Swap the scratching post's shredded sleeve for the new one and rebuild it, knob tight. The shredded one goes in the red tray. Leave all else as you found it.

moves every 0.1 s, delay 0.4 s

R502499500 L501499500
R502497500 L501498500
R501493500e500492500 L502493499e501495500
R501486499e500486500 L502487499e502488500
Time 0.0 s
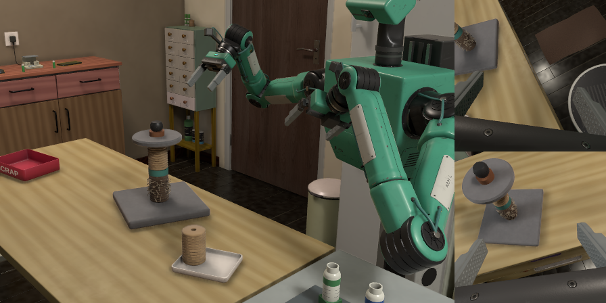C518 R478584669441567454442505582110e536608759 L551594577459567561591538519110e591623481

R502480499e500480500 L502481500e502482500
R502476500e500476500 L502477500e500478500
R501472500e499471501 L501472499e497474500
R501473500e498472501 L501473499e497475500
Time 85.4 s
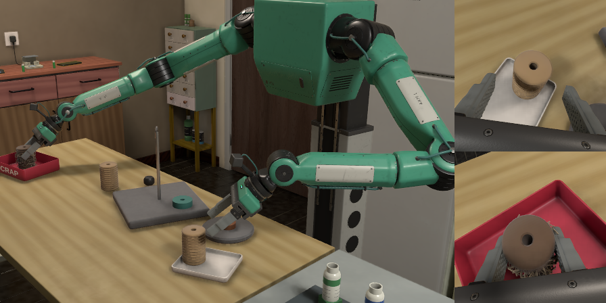C518 R320651694432564464453500588051e440586745 L490640535423564499498500600082e625602538

hold
R501500500500500500531 L497503501500500500497
L492508501
R501499500 L486514502500500500497
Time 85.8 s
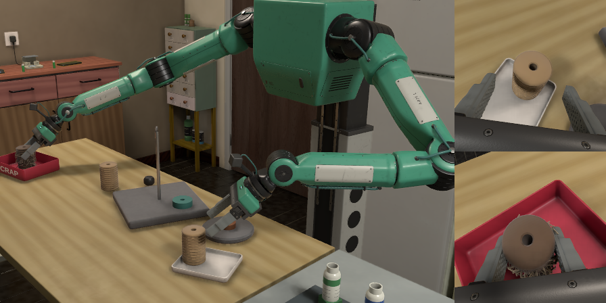C518 R320651694432564464453500588051e440586746 L490640535423564499498500600082e625602538

L483517502
L482517501499500500497
L484515500
L487512500500500501497
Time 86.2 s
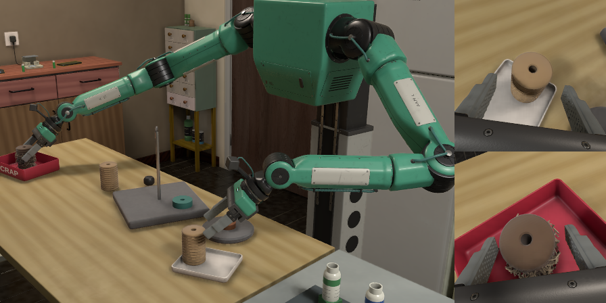C518 R320651694432564464453500588082e440586745 L486643536424564499498499600076e622606540

L490508500
L495504500500500500496
L500501500
hold
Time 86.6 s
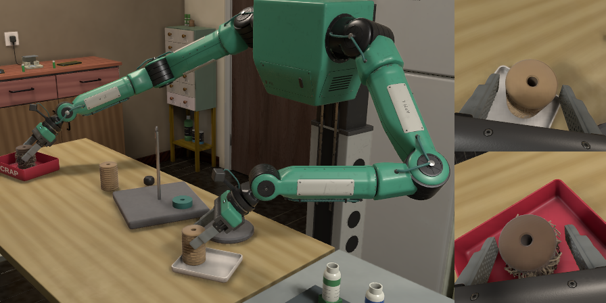C518 R320651694432564464453500588082e440586745 L479650536423564499498500600070e614611542

L502499500500500500497
L501499500
L501499500500500500497
hold
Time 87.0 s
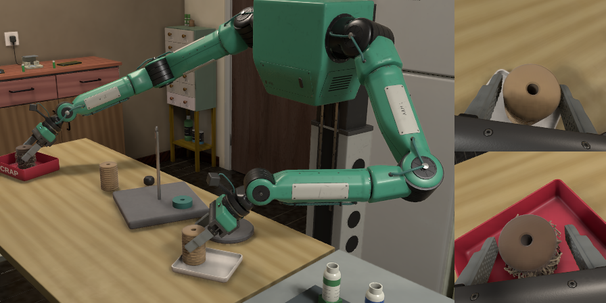C518 R320651694432564464453500588082e440586745 L477652536423564499499500600066e613612543

L501499500500500500497
hold
L501499500500500500497
hold
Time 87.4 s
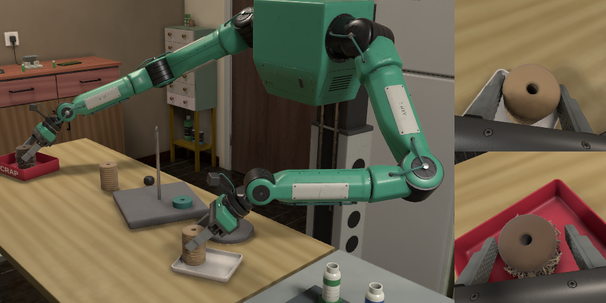C518 R320651694432564464453500588082e440586745 L477651536424564499499500600060e613612543

L501499500500500501497
hold
L501499500500500500497
L501499500500500500497
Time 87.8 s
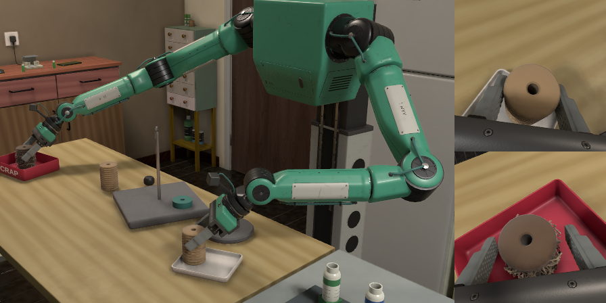C518 R320651694432564464453500588082e440586745 L477651536424565499499500600055e613612543

L501499500500500500497
L501499500500500500497
L501499500500500500497
L501499501500500500497
L501499501500500500497
R502498500 L501499500500500500497
R503497500 L502499500500500500497
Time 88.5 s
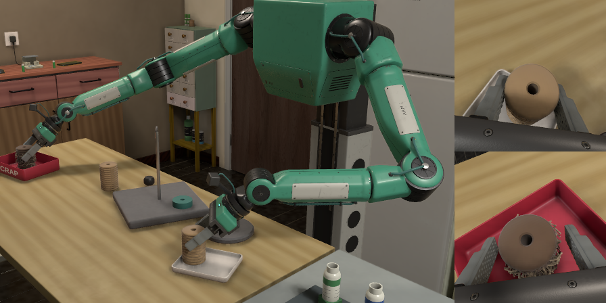C518 R320651694432564464453500588082e440586745 L477651536424564499499500600053e613612543

hold
R502498500 L501499500500500501497
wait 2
R507493503 L501491500500500500497
R515486506 L501480501
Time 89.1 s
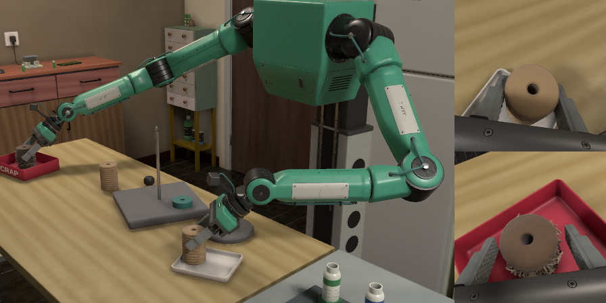C518 R320651694432564464453500588082e440586746 L477651536424564499499500600053e613612543

R523476511 L501467503
R529470511500499500500 L500459506500501500500
R537470504501497499500 L496455514500504500500
R544474493502494497500 L493456522500506500497
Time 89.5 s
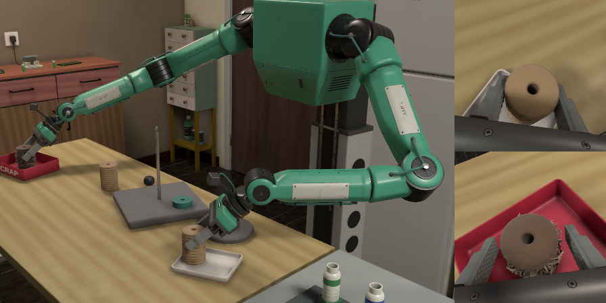C518 R321649695432564464453500588082e441584751 L477649536423564499499500600053e613611542

R549480483503491496500 L489458530500508500500
R551486476504490496500 L487461536500510500500
R552491472504489496500 L487462540500511500500
R553492471503488496500 L487462540500511500500
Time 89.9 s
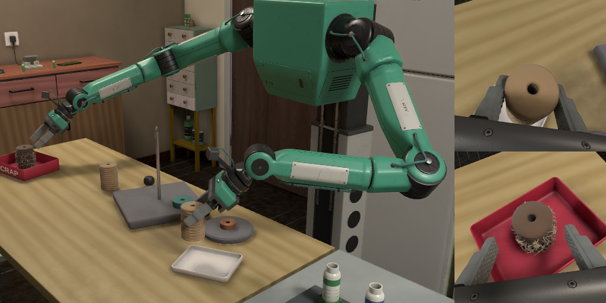C518 R335638697434565463451499587082e447576769 L476632540423564502502500600053e610607538

R554495471503488495500 L487462540500511500500
R554497471504488495500 L487462540501511500500
R554500471504488495500 L487462539501511501500
R554502472504488496500 L487463540500511501500
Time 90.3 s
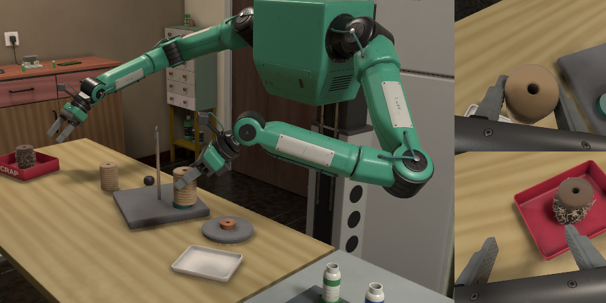C518 R356633688443571458439498579082e450570776 L470615556425565512516500599053e598606535

R554504472504488496500e497501496 L487463540500511500500
R553506472504488495500 L487463540500510500500
R551508473503489496500 L486468543500509500500
R546509477503490496500 L485476545500507500500
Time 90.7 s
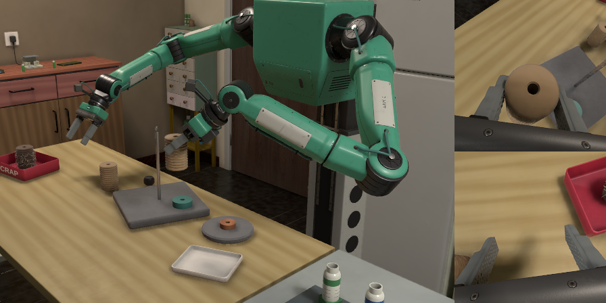C518 R378632676456577454426498567082e451569778 L464599573427564525532500595053e582603535

R536507482503492497500 L483483549500505500500
R524504488502495498500 L483491550500503501500
R513502494 L483499547
L485505542
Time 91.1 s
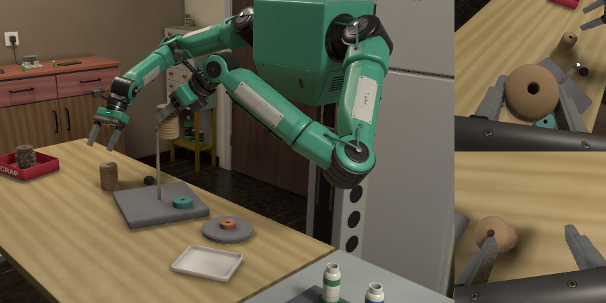C518 R400636664468581452416499554082e450572775 L457586591432565534545500589053e563599537

L491510527501500500500
L498513512
L501509502
L502503500
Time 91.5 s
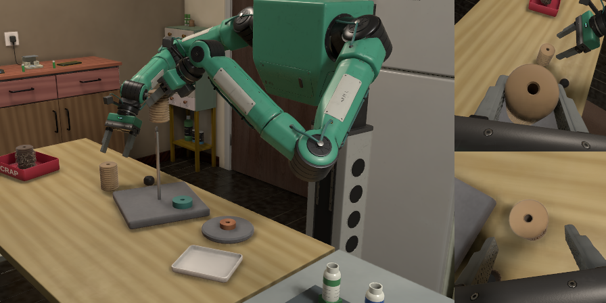C518 R408638660473583452413500549082e450574774 L449583612433564537548501588053e547600547

hold
hold
hold
hold
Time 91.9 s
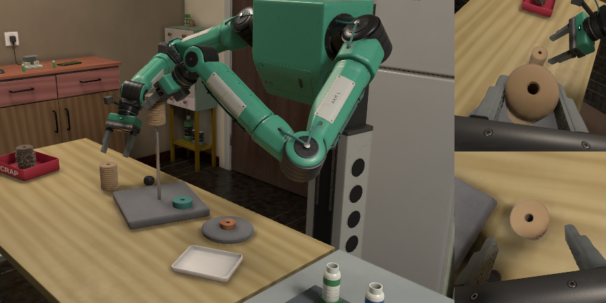C518 R408638660473583452413500549082e450574774 L447588617433564537548500588053e547602549

L502498498
L503498498
hold
hold
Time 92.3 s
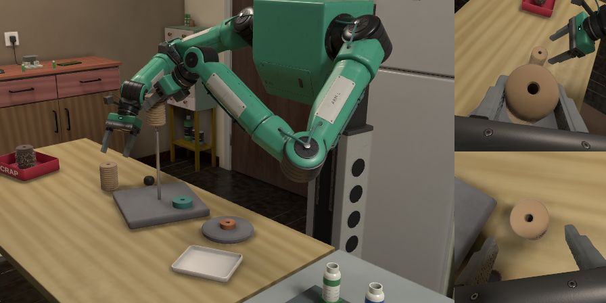C518 R408638660473583452413500549082e450574774 L447588617433564537548500588053e547602549

hold
L502500500
L502502500
L502504500
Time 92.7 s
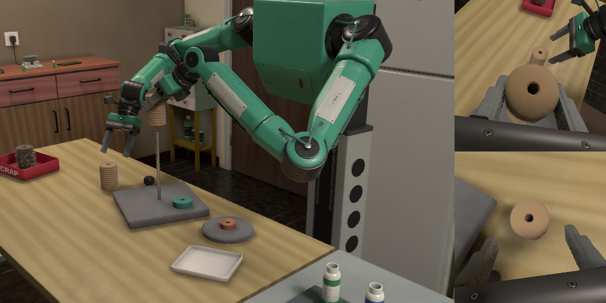C518 R408638660473583452413500549082e450574774 L447588617433564537548500588053e547602549

L501505500
L501505500
L502504500
L502504499
L502504499
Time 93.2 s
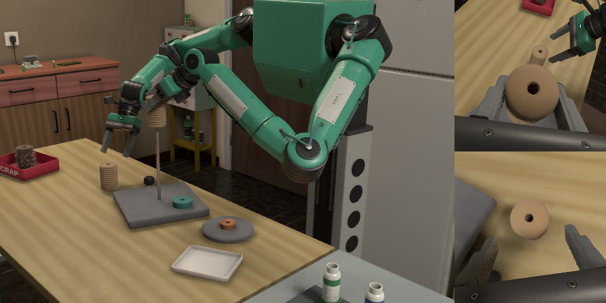C518 R408638660473583452413500549082e450574774 L447589617433564537548500588053e548603549

L501503500
L501501500
hold
hold
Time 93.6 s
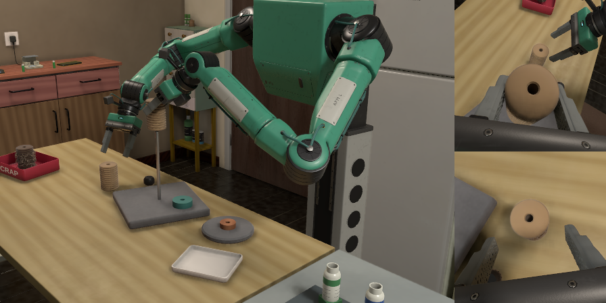C518 R408638660473583452413500549082e450574774 L447592617433564537548500588053e549604549

hold
L502502500
L502506500
L502508500
L502510499
L502519499
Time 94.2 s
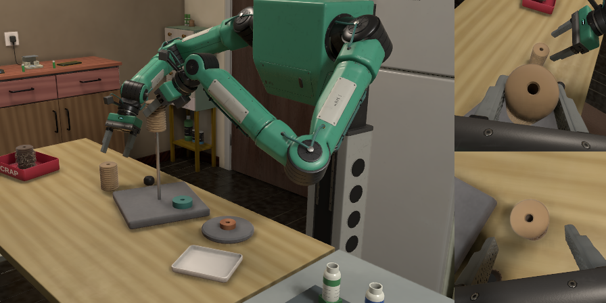C518 R408638660473583452413500549082e450574774 L447592617433564537548500588053e549604550

L501528500
L501535500
L502540500
L502542500
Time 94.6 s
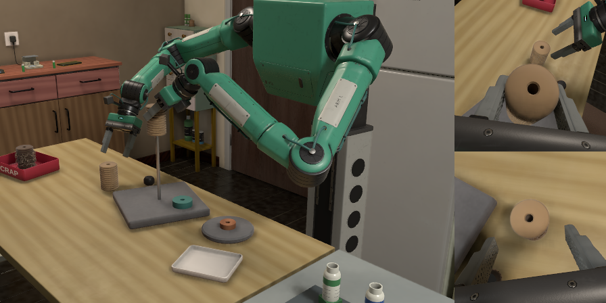C518 R408638660473583452413500549082e450574774 L447597617433564537548500588053e552607550

L502543500
L501543499
L501542499
L502542500
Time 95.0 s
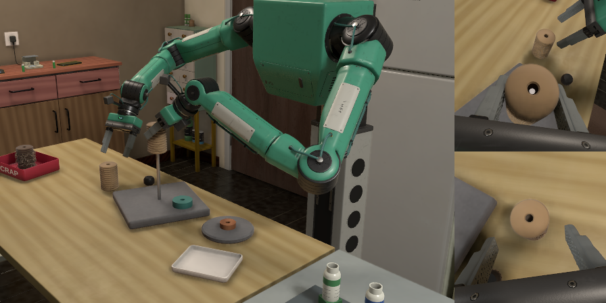C518 R408638660473583452413500549082e450574774 L447613617433564537548500587053e559613553

L502540500
L501532499
L501523500
L501515500
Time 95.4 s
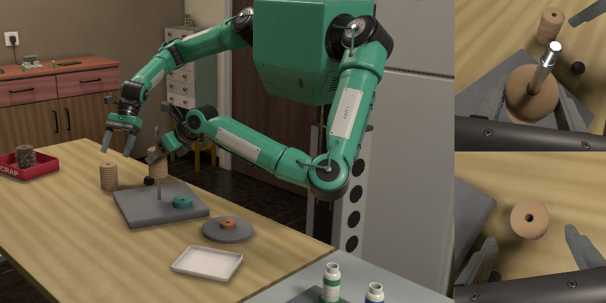C518 R408638660473583452413500549082e450574774 L447632617433564537548500587053e566619556

L502509500
hold
hold
L501499500
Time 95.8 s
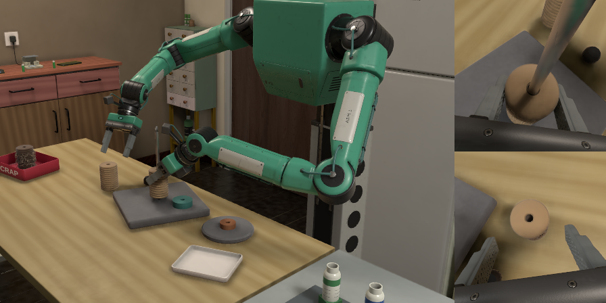C518 R408638660473583452413500549082e450574774 L447645617433564537549500587053e568622558

hold
hold
hold
L501499500500500500529
hold
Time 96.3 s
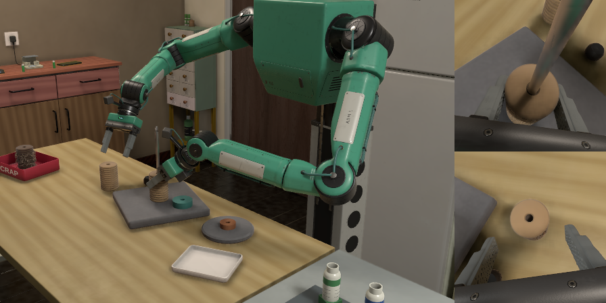C518 R408638660473583452413500549082e450574774 L447646617433564537549500587053e568622559

hold
hold
L503497498
L507494496
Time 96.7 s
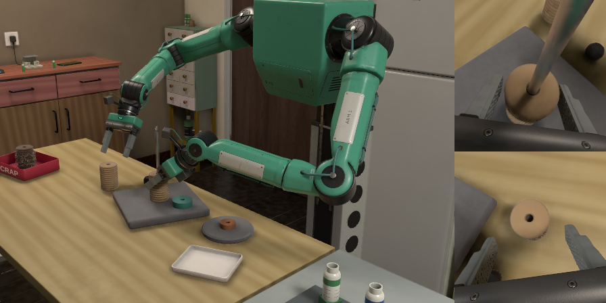C518 R408638660473583452413500549082e450574774 L447646617433565537549500587082e568622559

L513489493
L519481491
L524477487
L530479484
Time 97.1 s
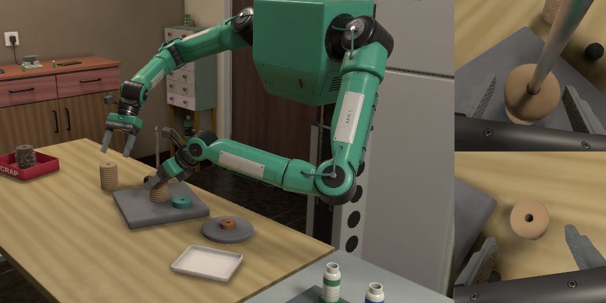C518 R408638660473583452413500549082e450574774 L448645616433565537548500587082e569622558

L534489481
L536503480
L537514480
L534518481
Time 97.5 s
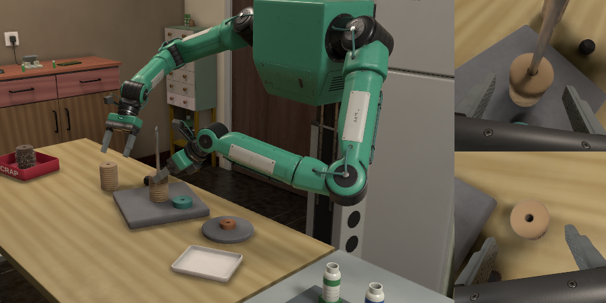C518 R408638660473583452413500549082e450574774 L458637611433565537548500588082e577619551

L528516484
L521512488
L513507493
L506503497
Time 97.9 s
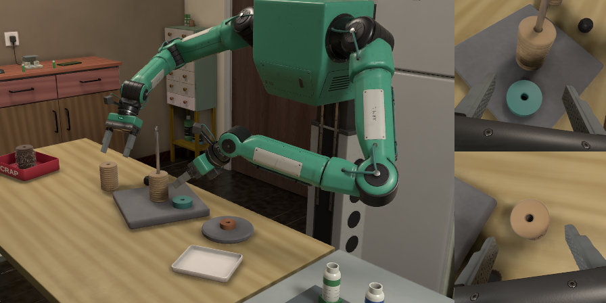C518 R408638660473583452413500549082e450574774 L473641603433564537548500588082e594616545

hold
hold
hold
hold
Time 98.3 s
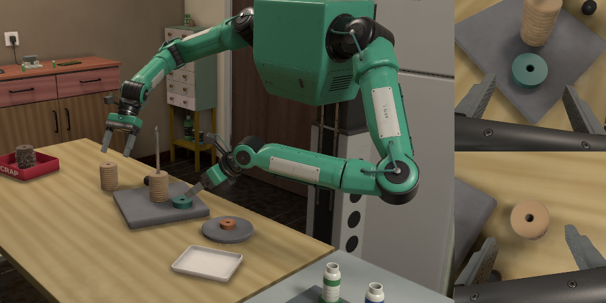C518 R408638660473583452413500549082e450574774 L479645599433564537549500587082e601614543

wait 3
L496503503500500500497
L492508506500500500494
L487513508500500500495
L483515510500500501494
L483516510
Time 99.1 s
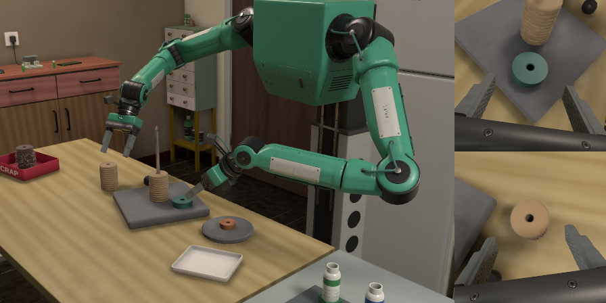C518 R408638660473583452413500549082e450574774 L478645599433565537548500587082e601615544

L485515509
L488512507500500500500
L491509505e488502503
L496504502e492500500
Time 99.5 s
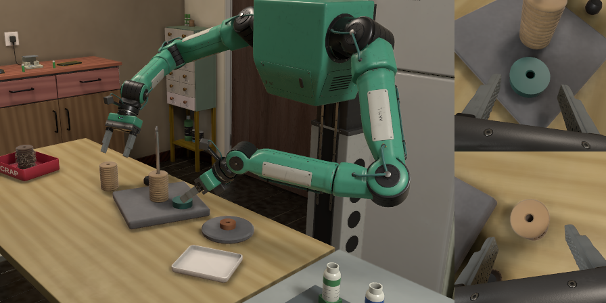C518 R408638660473583452413500549082e450574774 L472651603433564537549500587070e594619549

L500500501500500500497
hold
L502499500500500500494
L501499500
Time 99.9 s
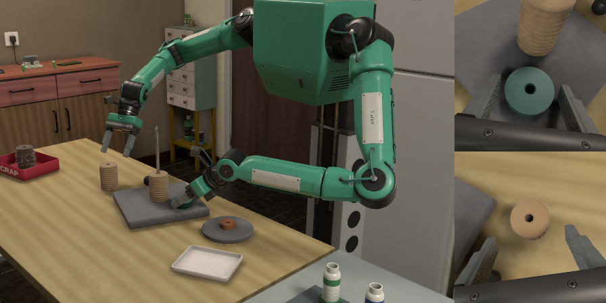C518 R408638660473583452413500549082e450574774 L467656606433564537549500587070e590621551

L501499500500500500494
hold
L501499500500500500494
hold
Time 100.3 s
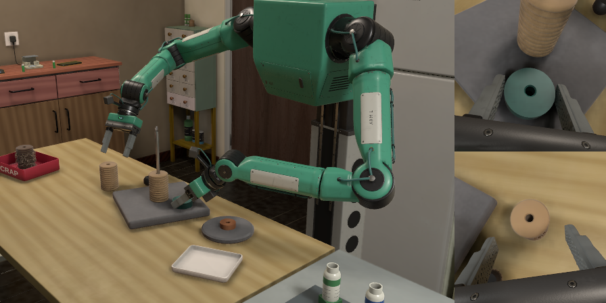C518 R408638660473583452413500549082e450574774 L467657606433564537549500587061e590621551

hold
hold
L501491500
L501482500
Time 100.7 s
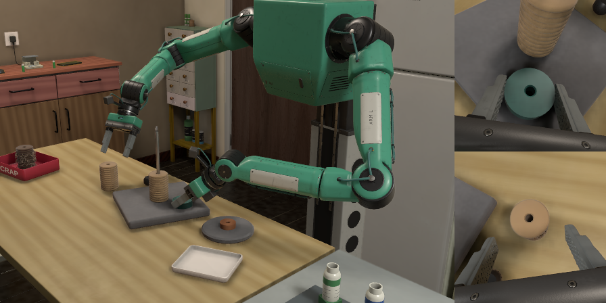C518 R408638660473583452413500549082e450574774 L466657606433565537549500587056e590621551

L502469499
L502459499
L501451499
L501448500
L501447500
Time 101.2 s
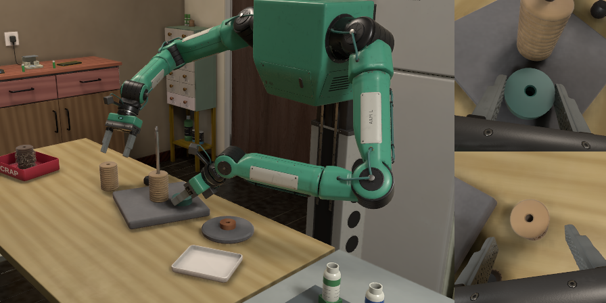C518 R408638660473583452413500549082e450574774 L466652606433565537549500587056e589620549

L501447500
L501448500
L501448500e479482488
L499448502e475481489
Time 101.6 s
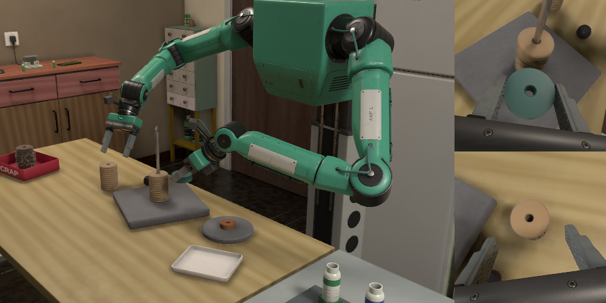C518 R408638660473583452413500549082e450574774 L467631606433565537549500587056e584615545

L494450505
L482460511
L470471517
L465488522
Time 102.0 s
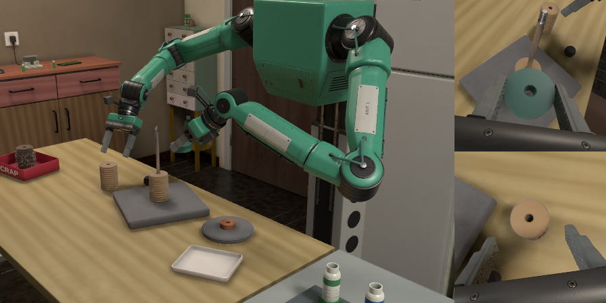C518 R408638660473583452413500549082e450574774 L466608606433564537548500588056e575608540

L467501521
L479510513
L492512505
L500509500
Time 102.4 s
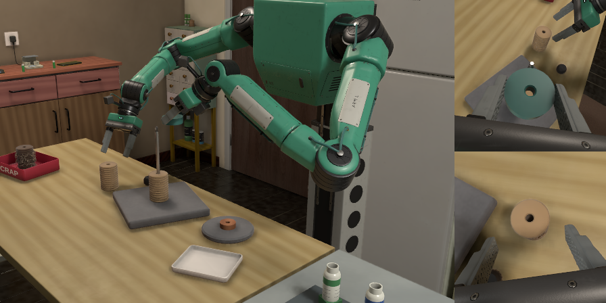C518 R408638660473583452413500549082e450574774 L457593612433565537549500587056e556603544

hold
hold
hold
L502500500
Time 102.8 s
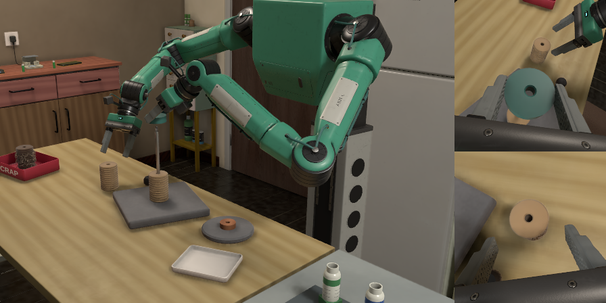C518 R408638660473583452413500549082e450574774 L448597617433565537549500587056e553605548

L502502500
L502504500
L501504499
L501504499
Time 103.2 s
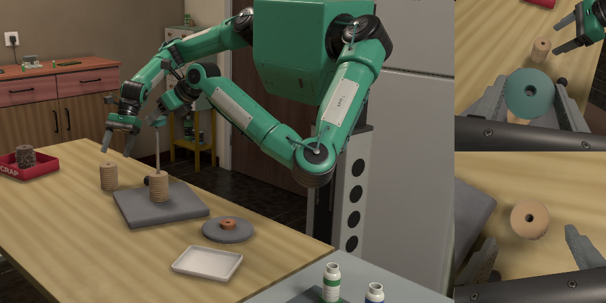C518 R408638660473583452413500549082e450574774 L448598616433564537549500587056e553605548

L501504500
L502504500
L502504500
hold
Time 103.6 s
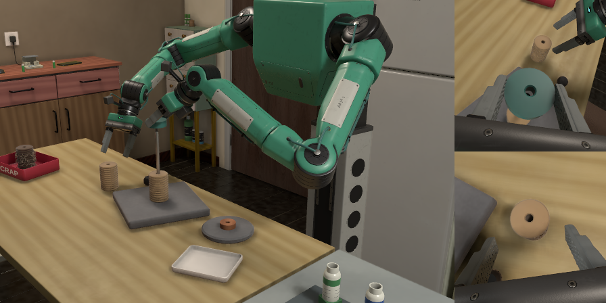C518 R408638660473583452413500549082e450574774 L448600616433565537549500587056e554606548

hold
hold
L501503500
L501506500
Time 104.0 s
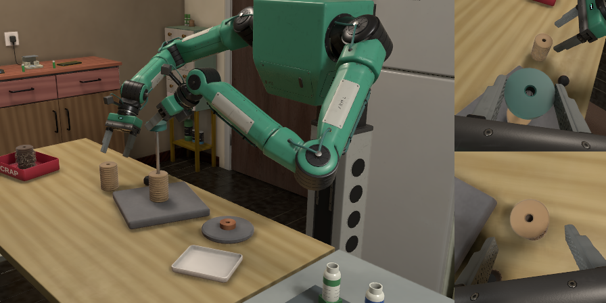C518 R408638660473583452413500549082e450574774 L448602617433564537549500587056e554607549

L502508500
L502510500
L502517500
L501525499
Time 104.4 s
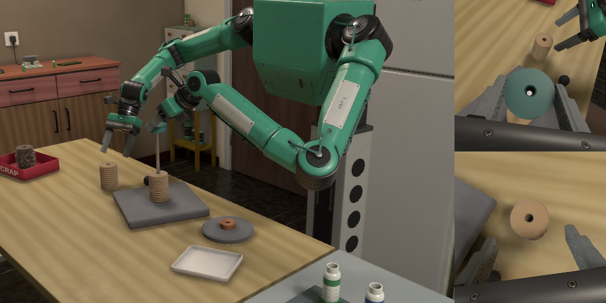C518 R408638660473583452413500549082e450574774 L448604617433565537549500587056e555608549

L501533499
L501539500
L502541500
L502538500
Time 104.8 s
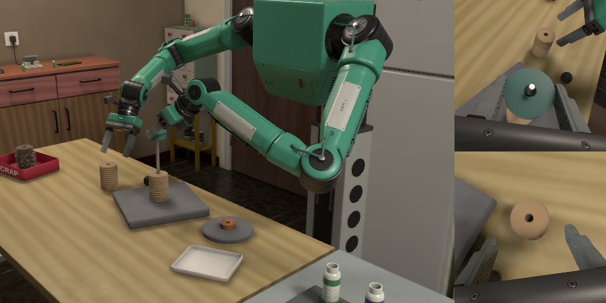C518 R408638660473583452413500549082e450574774 L448611617433565537549500587056e558610550

L501530499
L501522499
L502514500
L502508500
